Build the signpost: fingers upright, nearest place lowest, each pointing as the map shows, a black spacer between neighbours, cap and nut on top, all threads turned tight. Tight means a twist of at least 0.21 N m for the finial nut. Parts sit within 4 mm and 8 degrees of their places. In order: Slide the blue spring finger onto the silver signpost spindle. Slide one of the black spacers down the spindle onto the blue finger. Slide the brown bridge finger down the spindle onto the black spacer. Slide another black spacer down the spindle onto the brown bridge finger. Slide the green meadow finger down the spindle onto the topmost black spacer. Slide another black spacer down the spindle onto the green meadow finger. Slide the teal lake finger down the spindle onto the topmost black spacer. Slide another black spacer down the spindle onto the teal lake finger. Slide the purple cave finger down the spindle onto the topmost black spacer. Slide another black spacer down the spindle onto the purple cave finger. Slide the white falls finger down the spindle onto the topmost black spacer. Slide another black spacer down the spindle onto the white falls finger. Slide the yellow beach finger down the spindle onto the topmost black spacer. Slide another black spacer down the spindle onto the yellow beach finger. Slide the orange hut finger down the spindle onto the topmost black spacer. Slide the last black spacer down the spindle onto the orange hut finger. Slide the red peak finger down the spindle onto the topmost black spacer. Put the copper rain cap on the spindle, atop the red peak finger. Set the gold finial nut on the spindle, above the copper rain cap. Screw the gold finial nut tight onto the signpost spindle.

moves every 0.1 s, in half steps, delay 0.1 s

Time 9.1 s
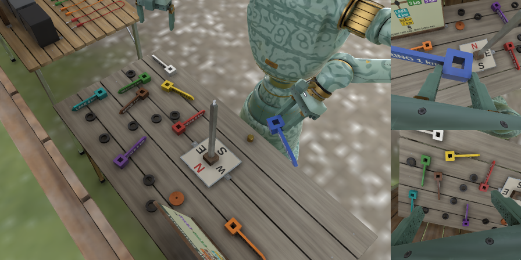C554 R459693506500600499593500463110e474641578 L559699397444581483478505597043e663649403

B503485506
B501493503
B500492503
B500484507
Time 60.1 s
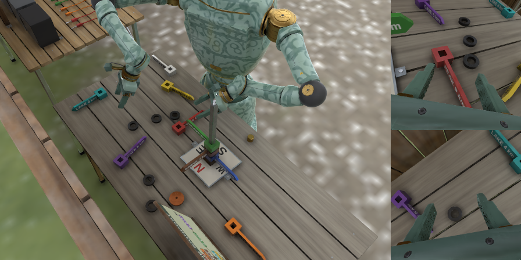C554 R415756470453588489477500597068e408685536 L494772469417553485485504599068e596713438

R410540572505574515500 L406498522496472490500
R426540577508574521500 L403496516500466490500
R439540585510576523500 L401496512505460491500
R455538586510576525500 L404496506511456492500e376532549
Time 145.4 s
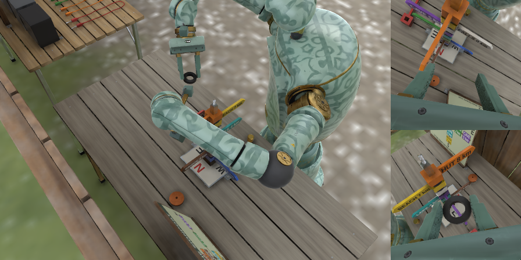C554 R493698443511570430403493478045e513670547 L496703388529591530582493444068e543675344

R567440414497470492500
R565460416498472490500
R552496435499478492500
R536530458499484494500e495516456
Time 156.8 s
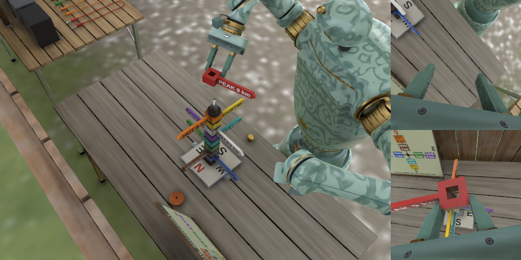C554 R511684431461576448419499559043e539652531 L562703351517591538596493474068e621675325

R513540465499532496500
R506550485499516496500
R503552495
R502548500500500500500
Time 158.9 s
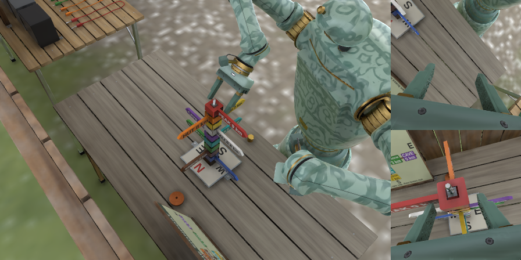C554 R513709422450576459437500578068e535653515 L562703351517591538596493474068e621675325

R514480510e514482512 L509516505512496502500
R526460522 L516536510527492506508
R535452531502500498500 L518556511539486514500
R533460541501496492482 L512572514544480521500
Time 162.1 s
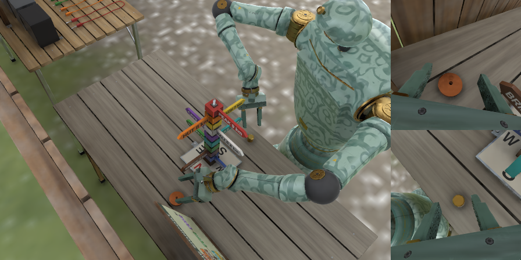C554 R553773448509583445401500484050e526701541 L479771376417555508509500600076e579702345

L478556504
L486568500
L494560501
L498540500
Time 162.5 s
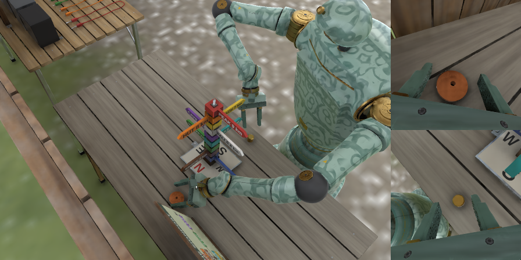C554 R553773448509583445401500484050e526701541 L475784376417555507509500600076e576712351

L500518500
L502506500500500500460
L502500500500500500460
L500498500500500500460
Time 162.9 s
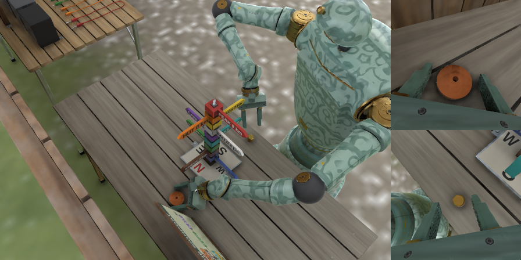C554 R553773448509583445401500484050e526701541 L474788376417555508509500600061e576718353

L500498500500500500490
L500498500500500500490
L502498502500500500490
hold
hold
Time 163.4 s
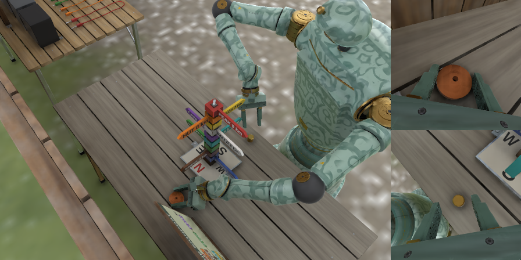C554 R553773448509583445401500484050e526701541 L474788376417555508509500600055e576718353

hold
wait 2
L500474500
L500446500
L504416499500506502500
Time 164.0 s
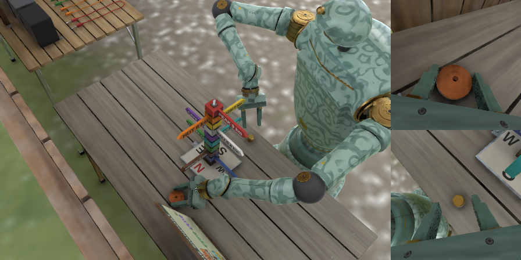C554 R553773448509583445401501484050e526701541 L474785376417555508509500600055e576716352

L506392499499512504500
L510378496500522510500
L514372498500532514500
L520374499501540516500
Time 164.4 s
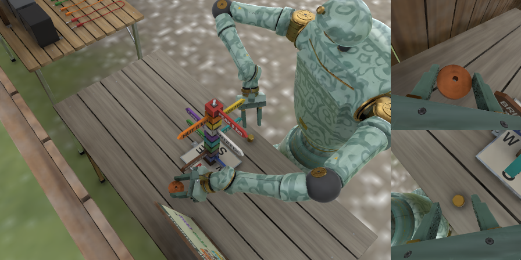C554 R553773448509583445401501484050e526701541 L476761376416551517521501598055e579699345

L525378502501546518500
L532380507503552520500
L536384512503554518500
L542388519502554514500
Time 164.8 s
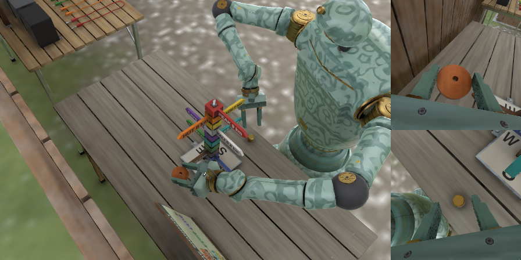C554 R553773448509583445401501484050e526701541 L482735377421539547553506585055e590689336

L548392531500554510500e518460497
L555398542497552505500e510446509
L561402553494550499500
L565408564491548493500
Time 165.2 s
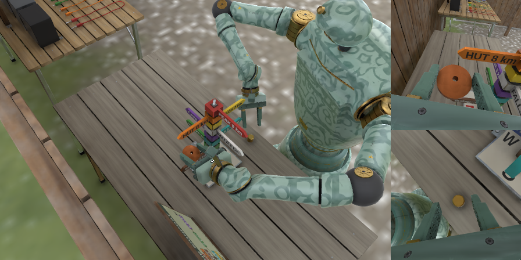C554 R553773448509583445401500484050e526701541 L493713385442536573581511558055e594681335

L566418570488546488500
L567426574485544484500
L563436573483538481500
L550452559485528484500e489446546
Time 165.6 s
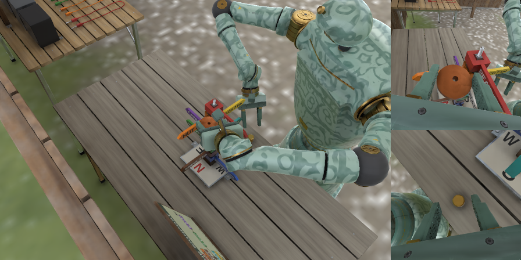C554 R553773448509583445401501484050e526701541 L507696400472548583596506528055e593667341

L535468541488518488500e492462536
L518484521e495482519
L507494507
L502498500500502500500
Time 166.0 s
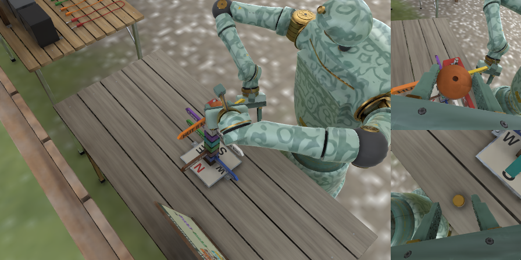C554 R553773448509583445401500484050e526701541 L513690407485556582599501517055e592659349

hold
hold
R502518488 L498500525
R504540475 L494502550
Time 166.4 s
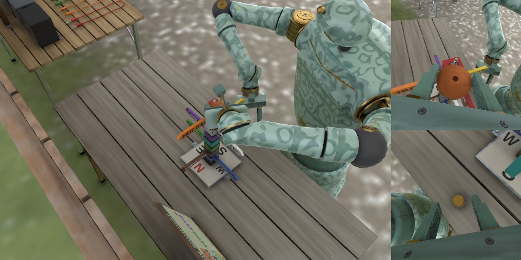C554 R553773447509583445401500484050e526701541 L513690408486556582599501516055e591659349

R504560477e490544465 L490506562
R502568486e498548474 L492508562
R503556493e502542488 L495510541
R502538500e503530495 L499512518
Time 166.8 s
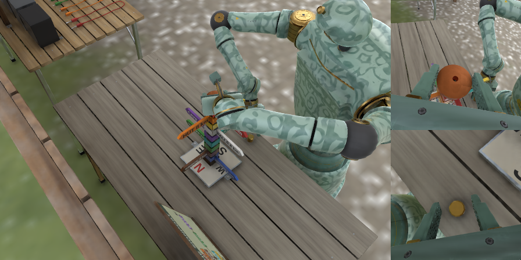C554 R554787443510583445401501484050e524710534 L511692421486556582599501516055e587658354

R500518500e502516500 L501514504
R500506500500500502460e500504500 L502512500
R500500500500500502460 L502512500
R502498500500500500464 L502512500
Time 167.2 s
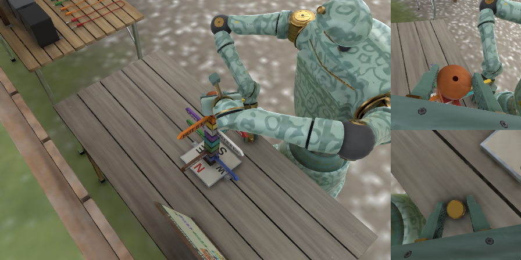C554 R554790443509583445401500484027e524714534 L511695422486556582599501516055e586659354

L500508500
hold
hold
hold
R500500502 L502498500
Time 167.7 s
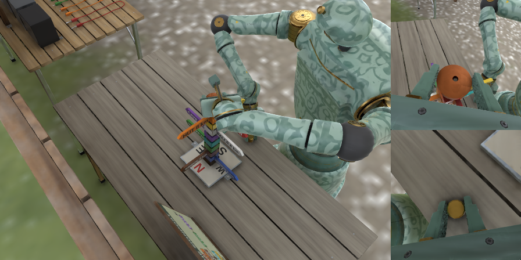C554 R554790443509583445401500484027e524714533 L511696422486556582599501516055e586660354

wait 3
L502506500
L500514500
L500518502
L500516502500500500521
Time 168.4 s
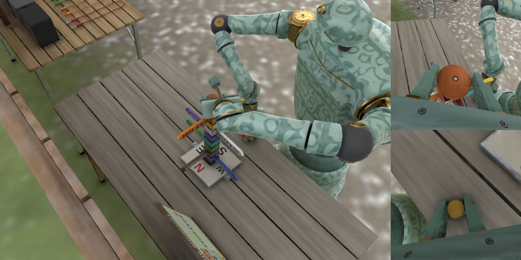C554 R554790443509583445401500484027e524714534 L511698422486556582599501516055e586661353

L502508500
L502502500
hold
L500500500
hold
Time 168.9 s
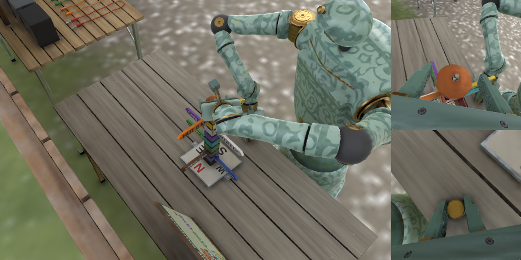C554 R554790443509583445401500484027e524714534 L510700422486556582599501516076e585662353

hold
hold
R500472500 L505484481
R498446502498502498500 L507470458
R486428516493504495500 L508458440498498502500e526486484
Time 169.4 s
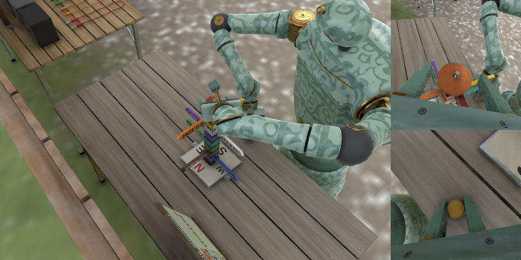C554 R554786443509583445401500484027e524712534 L511698419486556582599501516076e586662352

R471420533489506492500 L507454430499498504500e530482485
R457424546484508488500 L495460422498496512500
R449432549480508487500 L487472411499494520500
R450438543482506487500e554470584 L491480396504498522500
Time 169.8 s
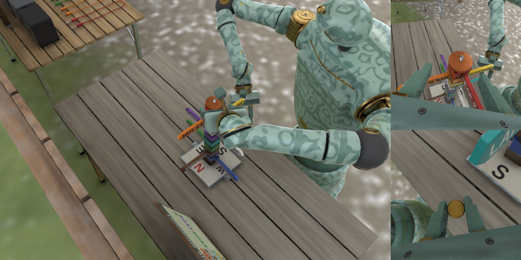C554 R547770451511577437401506489027e529701548 L511690402480556581598508519076e592660348

R453436536484504488500 L501482384507502519500
R454426530486498488500 L511488381507506517500
R456412526486492490500 L521494381505510515500e508530476
R460394513489486494500 L532504387498512514500e511524480
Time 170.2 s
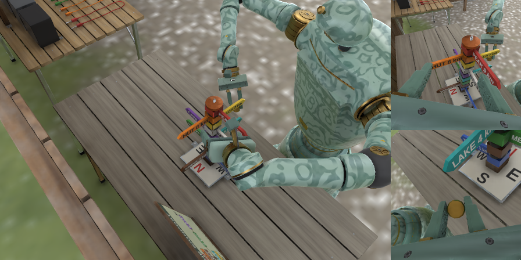C554 R536755459517567428401513489027e540696564 L512687377474549584596521518076e597666340

R463382498493480497500 L540516398490514516500e515528477
R471376483498476500500 L538518423488512512500
R475376474501472504500 L530518450489508508500
R476382465501470508500 L517510479493506505500
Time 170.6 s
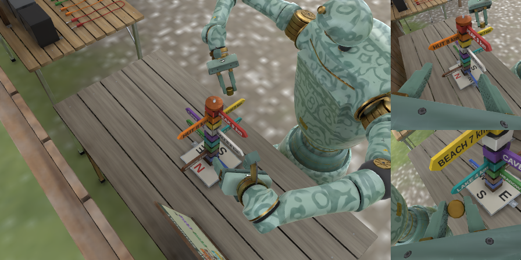C554 R528730457529564429405514474027e541690564 L519690357476551583595532508076e600671335

R477386459504468512500e460440428
R476394451504468513500e464434415
R475402445506468513500e468436404
R470420442506470513500e472444393
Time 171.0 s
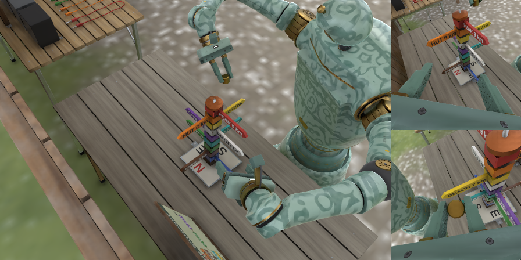C554 R522705448540569439413507451027e533678548 L521691356477552582594533506076e601671334

R464436439509472515500e481448386
R459454438509474515500e488456378
R457468438509476515500
R458482442509478515500
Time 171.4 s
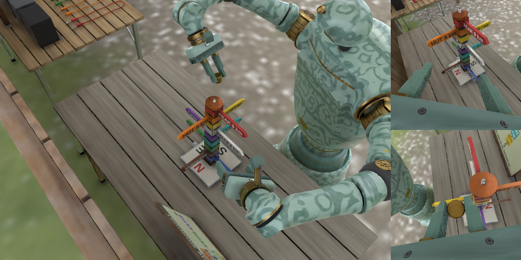C554 R514692435544577453425503434027e528666523 L521691356477553582594533506076e601671334

R461490450506482513500
R472498464506488509500
R482500479503494508500
R490502491
